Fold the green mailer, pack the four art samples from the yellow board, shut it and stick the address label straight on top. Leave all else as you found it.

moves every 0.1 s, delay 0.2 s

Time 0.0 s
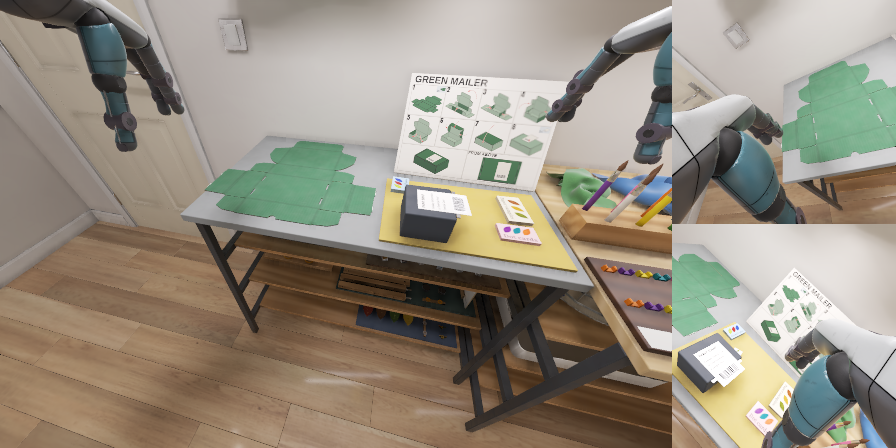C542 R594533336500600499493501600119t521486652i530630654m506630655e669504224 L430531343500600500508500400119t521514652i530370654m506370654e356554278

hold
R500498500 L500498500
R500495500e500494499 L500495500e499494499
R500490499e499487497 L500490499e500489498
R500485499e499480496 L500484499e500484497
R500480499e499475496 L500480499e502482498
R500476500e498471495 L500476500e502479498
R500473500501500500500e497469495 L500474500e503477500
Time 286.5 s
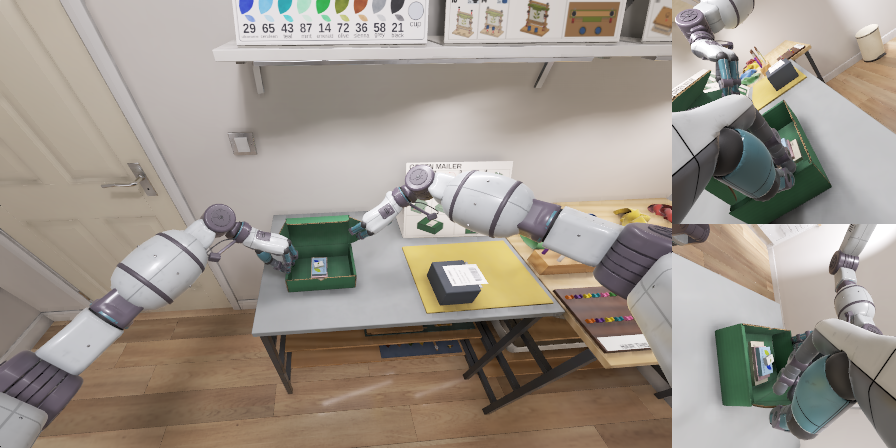C542 R518643394461582543423498436015t521532654i530567655m506569655e631576307 L459658371521598502402521495000t520451653i530437655m506439652e373616273

R491501496504520502500t502524492i499489495m500488494
R491501496504520501500t502521493i499490496m501486493
R491502496504519501500i500489496m501486493
R491502497504517501500t503522492i500488495m501485493
R491502497503515501500t503523492
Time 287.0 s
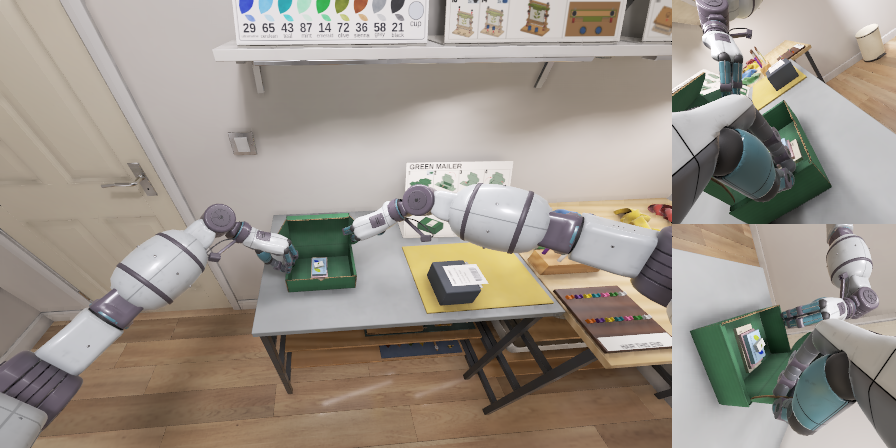C542 R515643391478578559406500465000t521543652i529560651m506567655e637571304 L459657371521598502402521495000t521451653i530436654m506439652e373616273

R491502499503515501500e498520494
R490503499504516500500e495538489
R490503500505517500500e491545488
R489504501505519499500
R489504503505520499500
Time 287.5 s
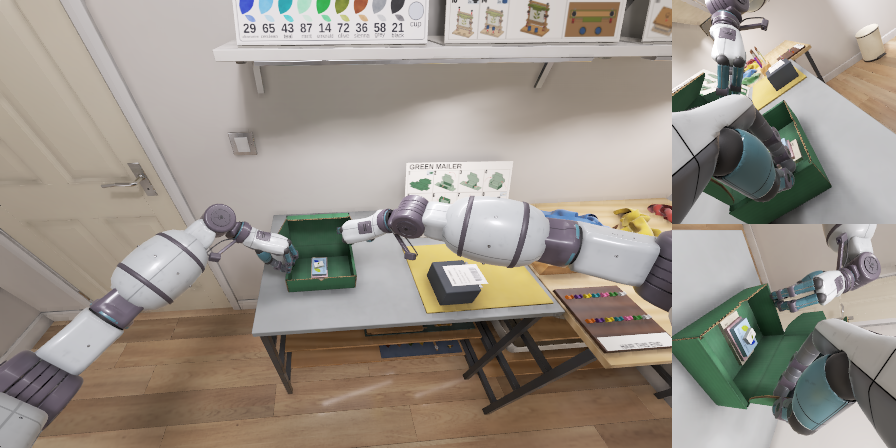C542 R512643390494575566401501489000t521542652i528559651m505565654e636577302 L459658371521598502402521495000t521451653i530436654m506439652e373616273

R489504504505520498500
R489504504506520498500i501488495m501490495
R489504505506521497500
R490504506505521497500
R490504507505520496500
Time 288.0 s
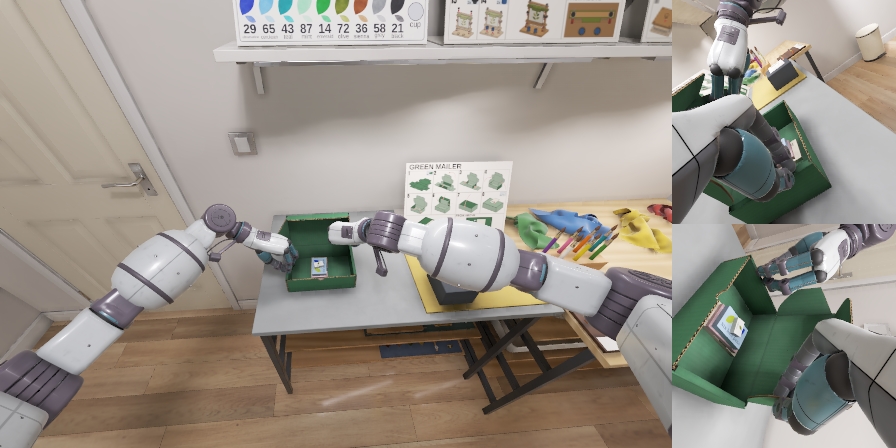C542 R507643391520569570403502526000t521542652i529558651m505563654e623600301 L459658371521598502402521495000t521451653i530436654m506439652e373616273

R491505506504518496500
R497504503502506498500
R505503501499493500500e514490498
R512502500498485501500
R512501500497483502500
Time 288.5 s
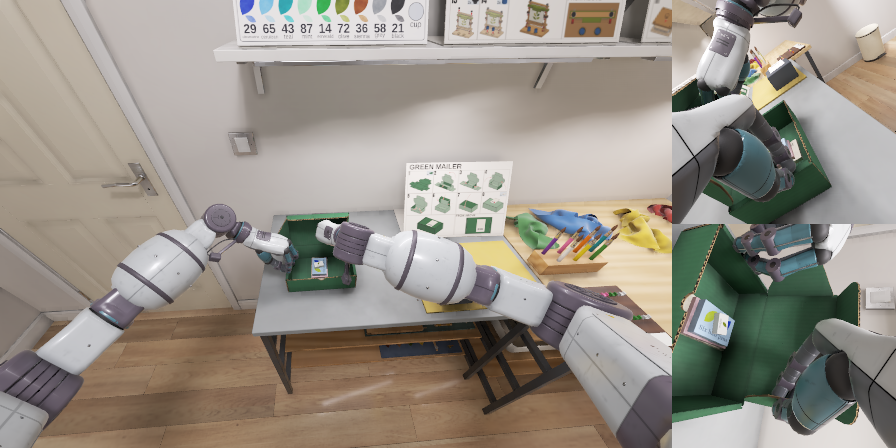C542 R505643391538565566412503547000t521541652i529558652m505562653e616607303 L459658371521598502402521495000t521451653i530436654m506438652e374616273

R511501500496483502500
R511501501495483502500
R511501501495484502500
R511501501496485502500t502519494i500491496m501494497
R510501502496487501500t500506498i500497498m500498499
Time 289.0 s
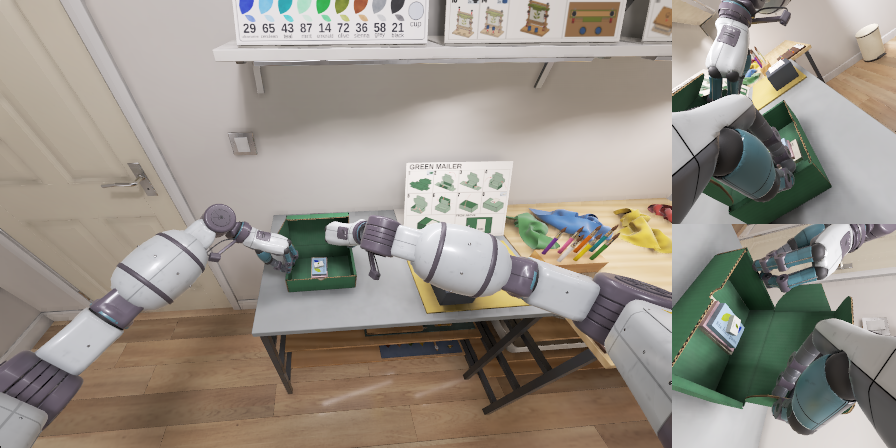C542 R508643390515569571402502519000t521542652i529558652m505563654e629594300 L459658371521598502402521495000t521451653i530436654m506438652e373616273

R510501502497490501500t500499500i499500500m499500500
R508501502497491501500i500501500m499500500
R508501502497492501500i499500500m500499500
R507500504497491500500i500501500m501500500
R507501503497490500500t501500499i500502500m501501499
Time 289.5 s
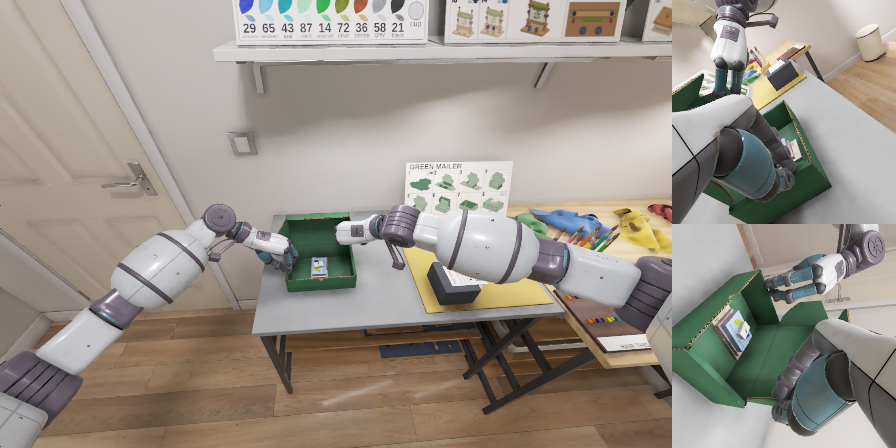C542 R511643390501572570400501501003t520539653i529559652m505564654e635585300 L459658371521598502402521495000t521451653i530436654m506439652e373616273

R508501503497489500500t501497500i500507501m501505499
R509500500497490500500t501499500i500507501 L499508499
R512499492t501496500i500511502m500509500e511480496 L498501499
R515500482t501499500i500509501m500508500 L496492499
R518499475498502501500t500496501i500511502m500509501 L491483498499498501500t501499500i501500500m500497502
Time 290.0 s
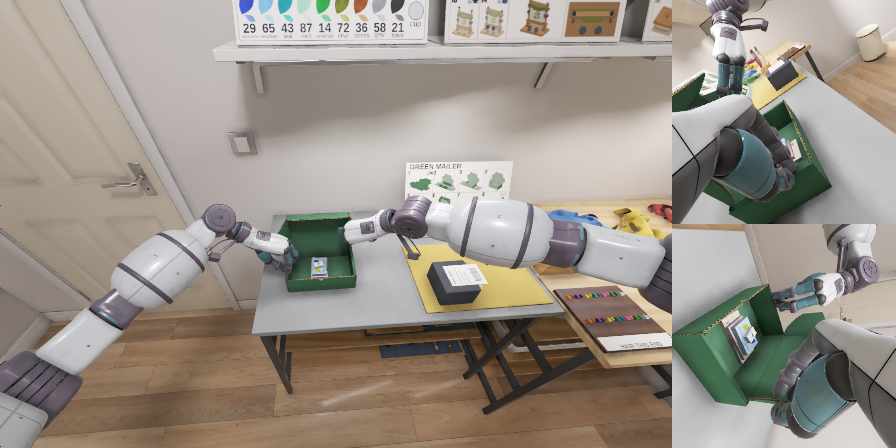C542 R514642390488575566402500482011t521537653i529565653m506569654e639572301 L459658371521598502402521495000t521451653i530436654m506439652e373616273

R521498474498504501500m500504501 L486476498499495500500t501501500i500498500m500496500
R525497483495508502500t500495501i500508501m500506501 L479475499497492500500t501505500i500493500m500492500
R527498493492510503500t500498500i500504500m500502500 L475477500496489501500t501502500i499497500m500496500
R527497505489513505500t500495500i500506500m500505500 L473479504496488501500t500504501i500495501m500495501
R525497511488514505500t500498500i500502500m500501500 L476483507496487501500i500497500
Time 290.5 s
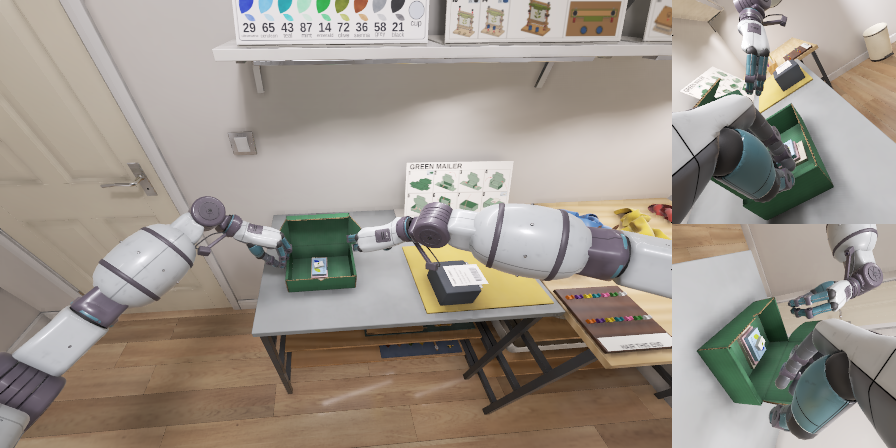C542 R525641380491577563401498490028t521532654i529579655m506580655e648570290 L452648370520598501403520486001t521453653i530432654m506432654e366611270

R519496515487514506500t500495500i500505500m500504500 L480486510496486500500t500506500i500494500m500494500
R514496516487514506500m500504500 L482488512496486501500t500501500i500499500m500499500
R507495518487515505500t500498500 L484489513496486501500t500503500i500497500m500497500
R502495520487515505500t500501500 L485490514496486501500
R499496520488515505500 L487491516496486501500t500505500i500495500m500495500
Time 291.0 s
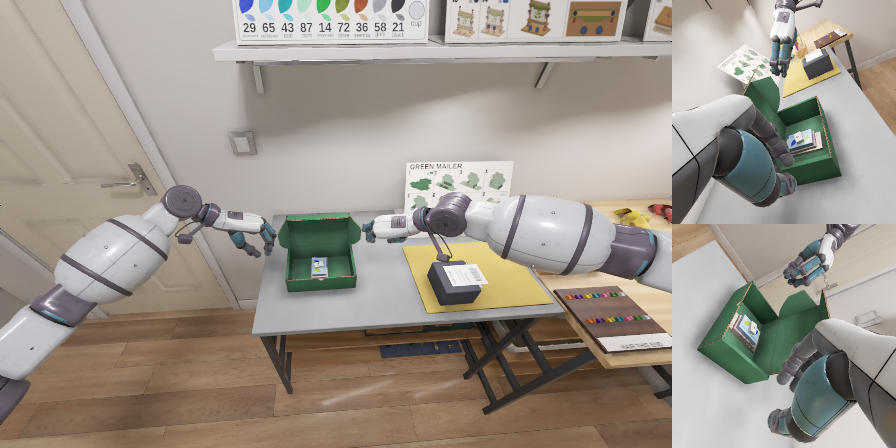C542 R535639385496589546402488515038t521526653i529585655m506585654e649568289 L441639374518598499409516462010t521457653i530427655m506427654e361606267

R500496520488514505500t500503500 L490494517496486501500t500501500i500499500m500499500
R499496519488514505500e489499515 L495495518496487501500t500503500i500497500m500497500
R497496519487515506500t500502500e488498516 L499496519496487501500t500501500i500499500m500499500
R493496518487515506500 L501496520497486501500t500505500i500495500m500495500
R489496517488514505500 L502498520497486501500t500501500i500499500m500499500
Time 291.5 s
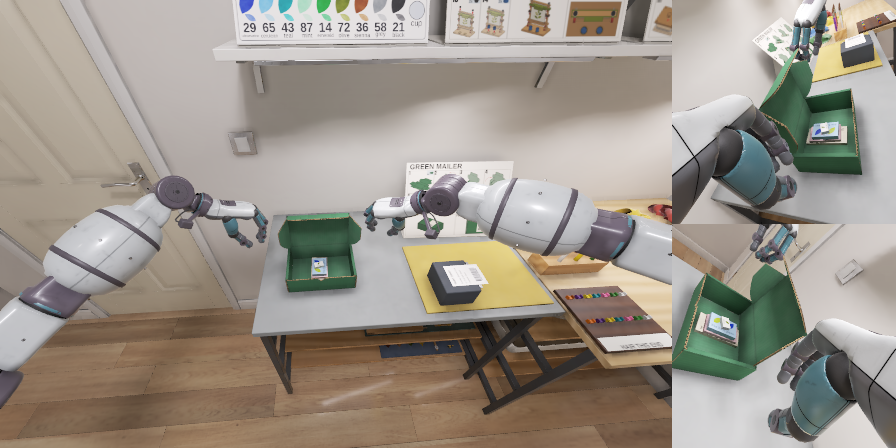C542 R535637394497597526410486542037t521529653i529586655m506586654e644568297 L436635382518598495420511441017t521461653i530423655m506423654e361603271

R486497515488514505500 L505499520497486501500t501504500i500496500m500496500e506496512
R484496514488515505500 L510499520497486501500t501506500i500494500m500494500
R483495514488515506500 L516500519497486502500t500507500i500493500
R483496514488514505500 L522501519496486502500t500505500
R484497514488514505500 L525502519496486501500m500498500
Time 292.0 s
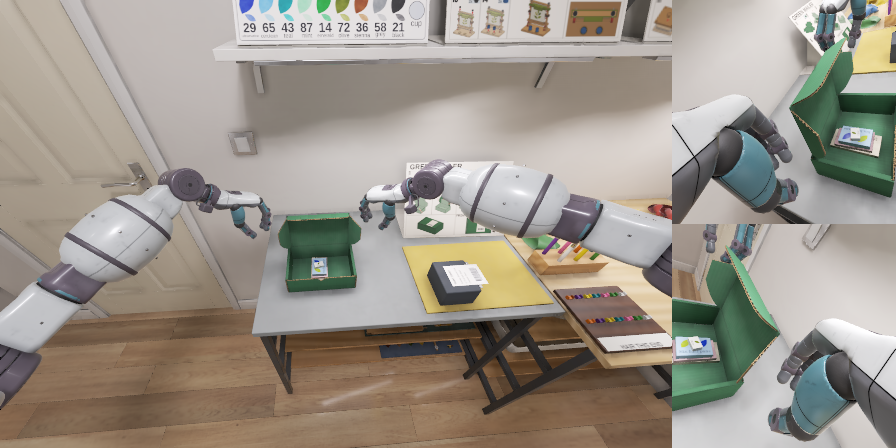C542 R529635401492600504426491567036t521530653i529586655m506586654e635570305 L439634393518598493438506422029t522467653i530417655m506417654e365602278

R485496514489514505500 L523501519497487501500
R490498508493509503500 L515502512498492501500
R495499503 L506501504500497501500
hold
L500500498
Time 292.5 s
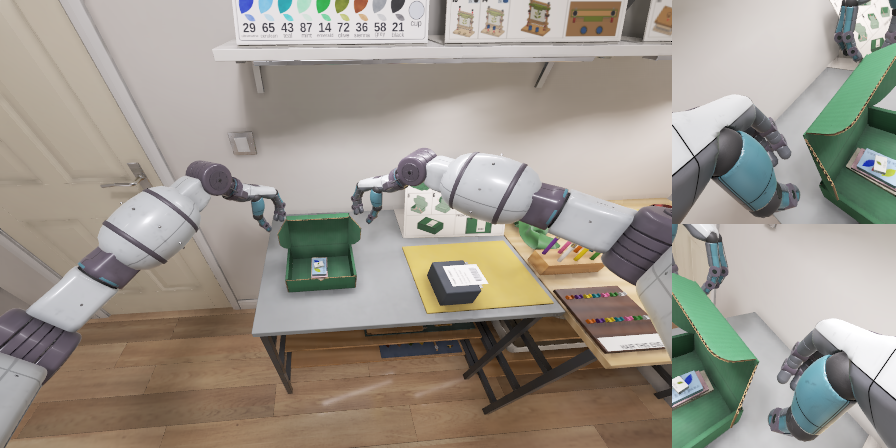C542 R521634406484598489442500581036t521530653i529586655m506586654e628571311 L449634401518598490454499411036t521470653i530414655m506414655e372603285

hold
hold
hold
R501501499 L500501500
hold
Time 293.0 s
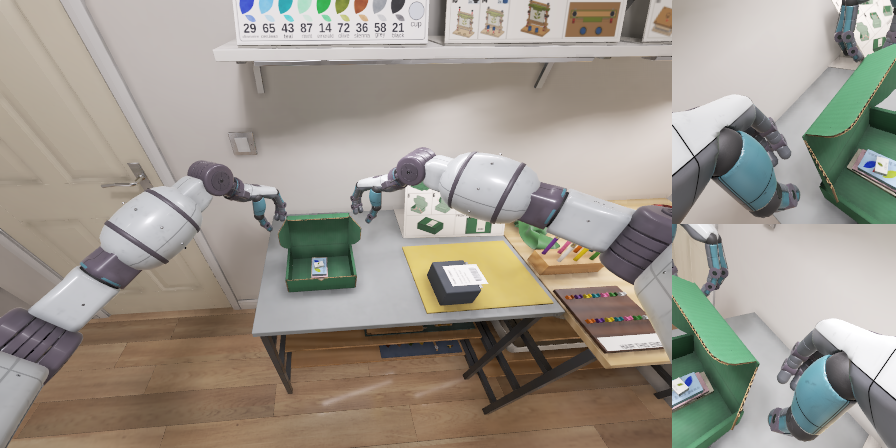C542 R521633406484598489442499581036t521530653i529586655m506586654e628571311 L449634401517598491454500411036t521470653i530414655m506414655e372603285

hold
hold
hold
R491500496499500501500 L508498498
R483499493 L516495496
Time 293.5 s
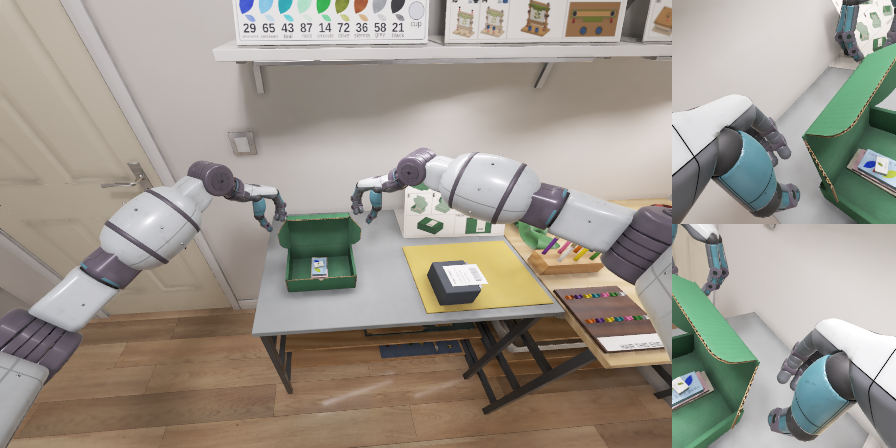C542 R522634406484598490442499581036t521530653i529586655m506586654e629571311 L449634401517598491454500411036t521470653i530414655m506414655e372603285

R479500491 L520494496500499499500
R481500494e493499506 L518496498
R483502496 L517499499
R484501499 L516501500
R485503499 L514502501
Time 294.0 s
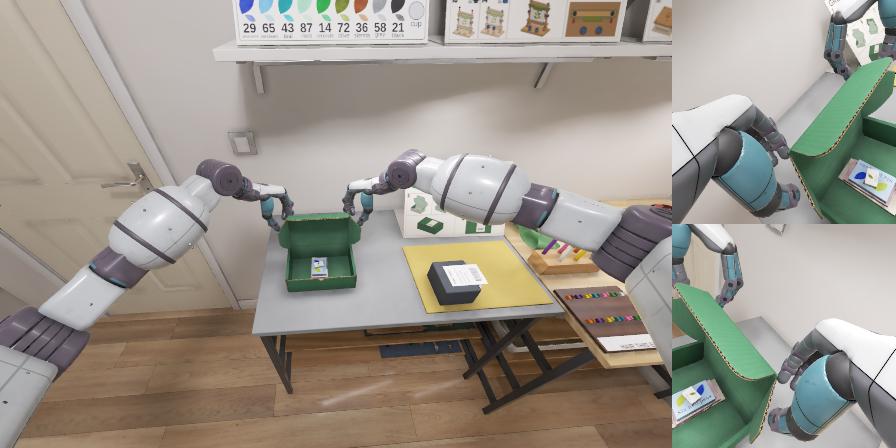C542 R514633403483598489442499581036t521530653i529586655m506586654e626571313 L456632399518598491455501411036t521470653i530414655m506414655e374604286

R486502499t501500500 L514502501
R491501499 L509501501
R496501499 L504501500
Rt503502499
Lt502498500
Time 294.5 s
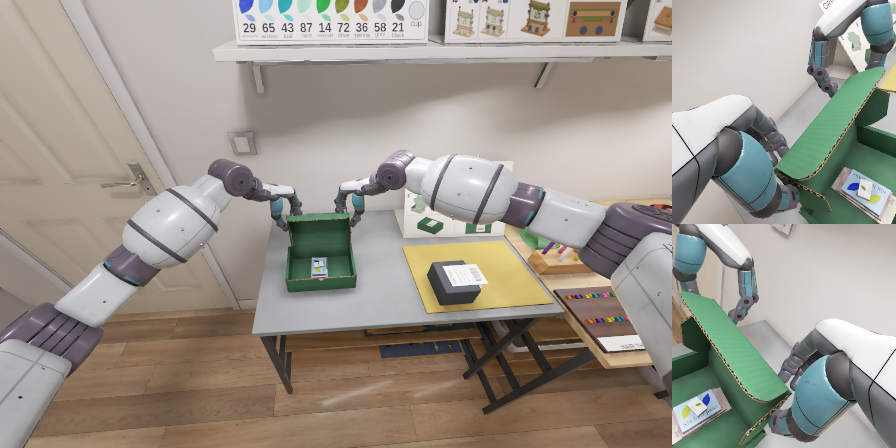C542 R508634402483598489442499581038t520528654i529586655m506586654e622572316 L462633399518598491455501411037t520471653i530414655m506414655e378606289

Rt503503499
Rt503503500
hold
Rt504503500
Lt502498499
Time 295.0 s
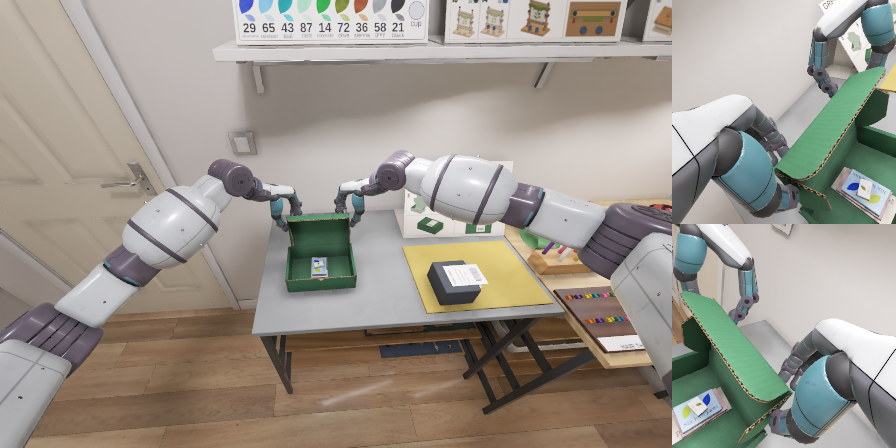C542 R508634402483598489442499581037t520529653i529586655m506586654e622572316 L462633399518598491455501411037t521471653i530414655m506414655e378606289

Rt504503500
hold
Rt503503500
Lt503498500
hold
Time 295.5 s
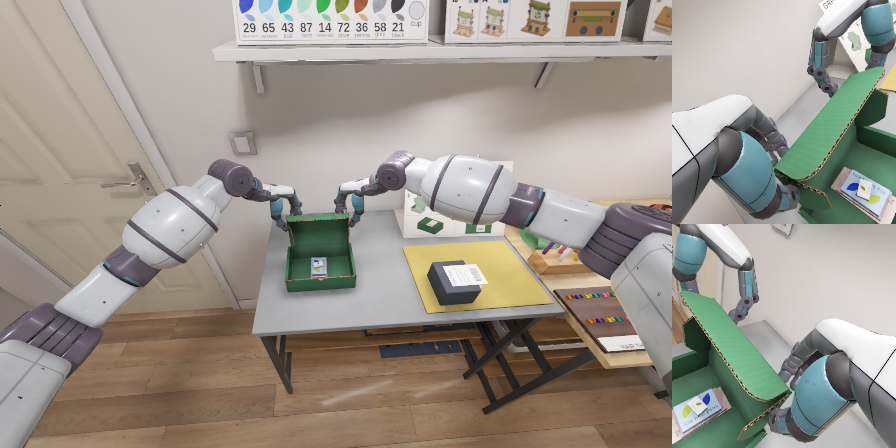C542 R508634402483598489442499581036t522530653i529586655m506586654e622572316 L462633399518598491455501411036t521471653i530414655m506414655e378606288

hold
Lt502497500
hold
R499501498501501500500 L501501498501500500500
R499503489505501501500t502502500 L501502489505500500500t502498500
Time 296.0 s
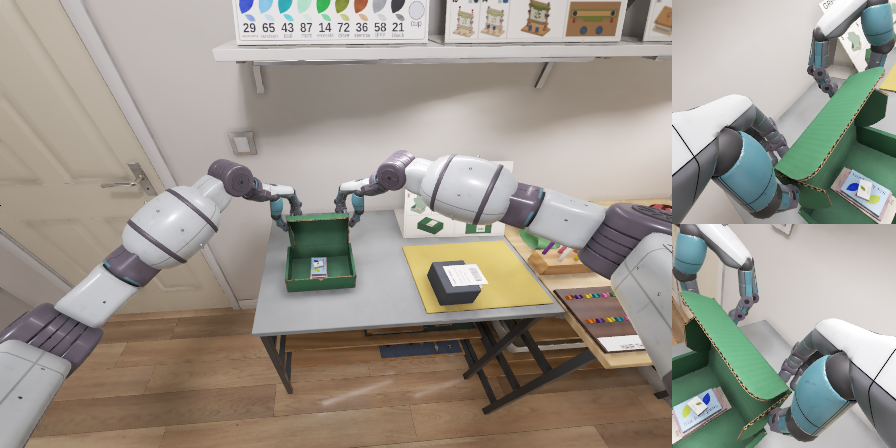C542 R508634402483598489442499581036t522530653i529586655m506586654e622572316 L462633399518598492455501411036t521470653i530414655m506414655e378606289

R499505480509500501500 L502504480509500501500
R500507475510500501500 L503506476511500501500
R499506476510500501500 L503506478510501501500
R500509481509500501500e513508486 L502508482509500500500t501499501
R500511486508500500500 L501511486508500500500t501500501
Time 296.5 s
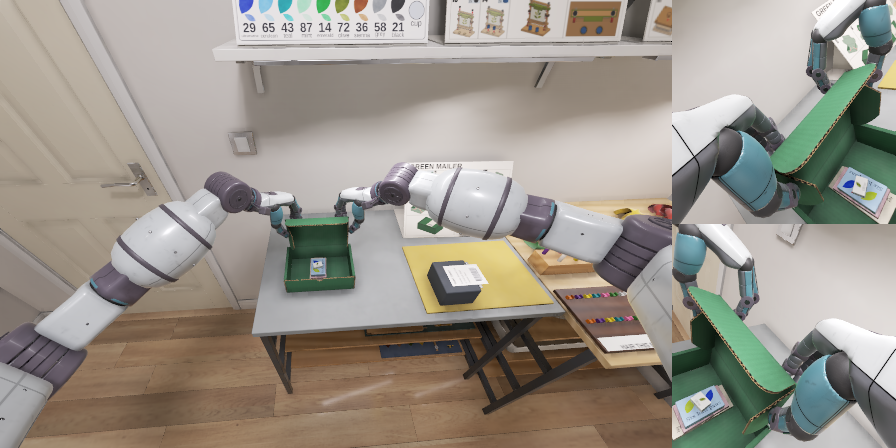C542 R508636395482598502442488581035t522531653i529586655m506586654e629576309 L463635392517598505454513412035t522469653i530414655m506414655e372610279

R500513488508500500500t501500500 L501513487508500500500i500501500
R499511487508500501500 L501511488508500501500
R500512486508500501500 L501511487508500501500
R501510488508500501500i501500500 L501510488508500501500t500499499i500502500e494506482
R500507493t500500501 L501507492
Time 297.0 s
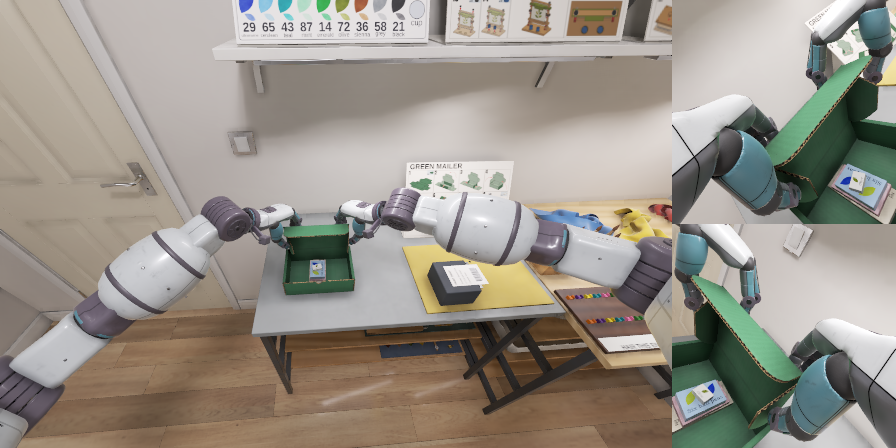C542 R508641388481597516443476578036t522531653i529586655m506586654e634581302 L464639385516597520454525415036t522470654i530413655m506414655e369615268

R500503498502500500500 Li500503500
R500501501 L500502501
Li500503499
Rt500502499i500499500m500499500 Lt500499500
R499498500504499500500t500498499i500502500m500502500 L501499501504501500500t500502500i500499499m500498500
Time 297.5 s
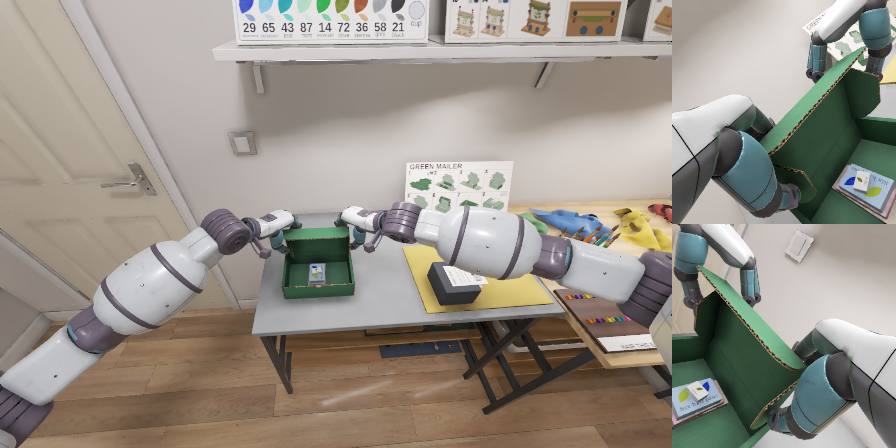C542 R508643386481596521443472577037t521530654i530586655m506586654e635584300 L464641384516596523454528416036t522470653i530414655m506414655e367615265

R498496502510499500500t500501499i499499500m500499500 L501497502510501501500t500501500i500501500m500499500
R497495502514500501500t501497499i499502500m500502500 L501496503514501501500t500504500i500497500m500496500
R496494503515500501500t501499500i499500500 L501495504515500501500t500501500i500499500m500499500
R496495502516500501500t501496500i500504500m500504500 L502496503515500501500t500504500i500495500m500497500
R496496501516500501500t502499500e499524484 L502497502516500501500t500500499i500497500m500499500
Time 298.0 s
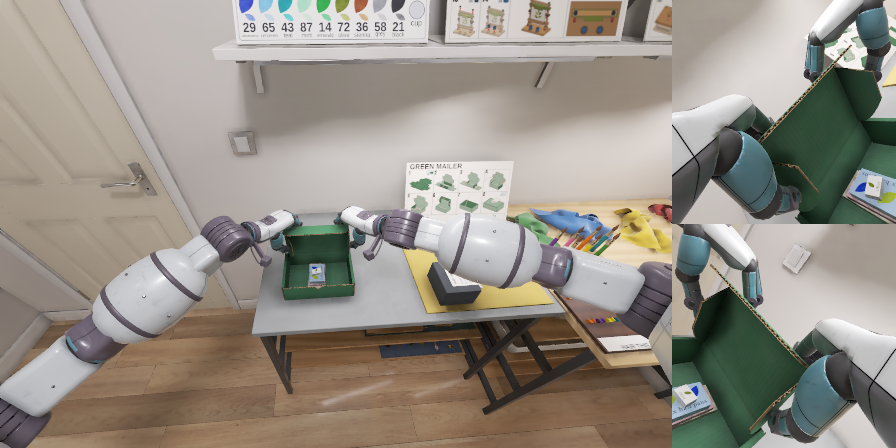C542 R507640388480591536442460571041t521526653i529588655m506587654e635590296 L464640386515591538453541422043t521475653i530412654m506411655e368619260

R496500498516500501500t502497500i501505500m500504500e499527481 L502499500516500501500t500503499i501494500m500496500
R496500497516499501500t502499500m500501500 L502500498516500501500t500500499i501497500m500498500
R497502495516499501500t502497500i501505500m500503500 L503501496516500501500t501503500i501495500m500496500
R497502495516500502500t502499500i500503500m500501500 L503502496516500501500t501501500m500498500
R498503494514500502500t502497499i500505499m500504500 L502503495514500501500t501504500i500494500m500495500
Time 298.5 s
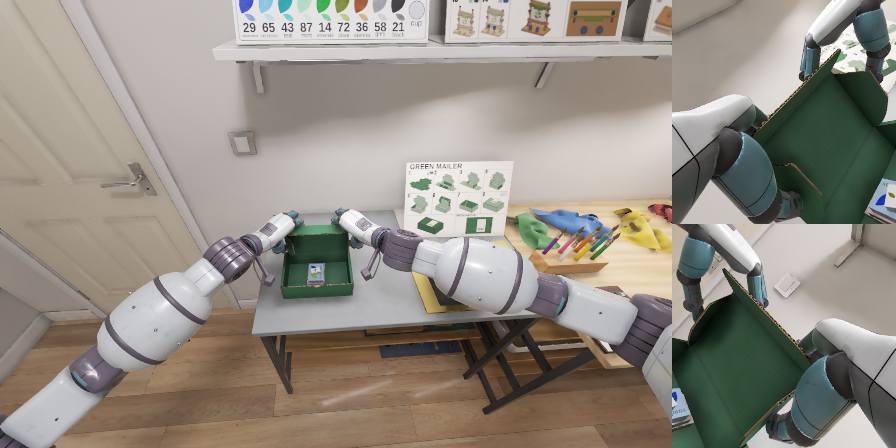C542 R506639389478578558443441557052t521521653i530594655m506592655e634603287 L465638387514578561452559435054t521480653i530405654m505407655e372628249

R498505493512500501500t502494499i500508499m500507500 L502505493512500501500t501504500i500493500m500495500
R499505492510500501500 L501505491509500501500t501504500
R499507490508500501500t502497500i500500501m500502500e495521479 L501506490507500501500t501502500
R500506490507500501500m500501500e496518480 L501506490507500500500t501500500i500501500
R500506490506500501500i500499501m500499500 L501507490507500500500t501491500i500504500m500503499
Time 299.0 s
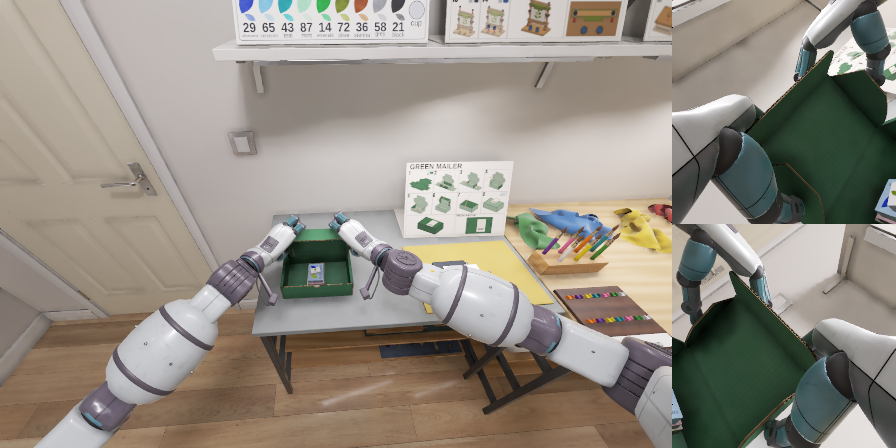C542 R506640385477565572444431545066t521514652i530602654m506599655e632616275 L465639383513566574451569447067t521486653i530396654m505401655e378637238

R500508490505500501500t501509501i500497500m500498500 L501508491506499500500t501481499i499511500m500506499
R500508491505500500500t501521499i499491499m500494499 L500507492505499501500t502471496i499518498m501509498
R500508491505500500500t502531496i499483498m500491498 L500508492505500501500t502472495i500519498m501508498
R501507492506501501500t502528495i500483497m500492498 L499508492505500501500i500517498m500509499
R500505494t503518497i500487498m500491499 L499507493504500500500t500493499i501507500m500507500
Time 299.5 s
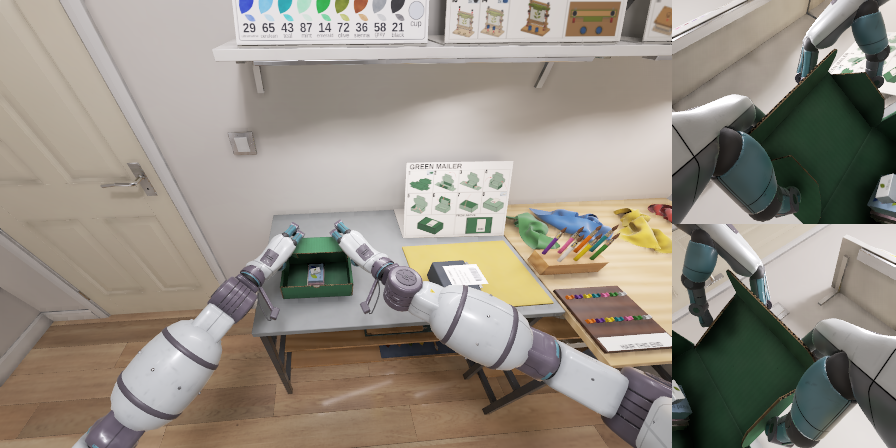C542 R506643381477558578444426538045t521528652i529593654m506593654e630624266 L465642379512558580451574454035t522465651i529410653m506410653e384643228

R499503496502500500500t502506499i500495499 Lt499502502i500502501
Rt501499501i500500501m500496501 Lt499505502i501498501m500503501
R499501500t501497501m500497501 Lt499505502
Rt501497501i500502501 Lm500502501
Rt501497501 Lt499503501i500499501m500501501
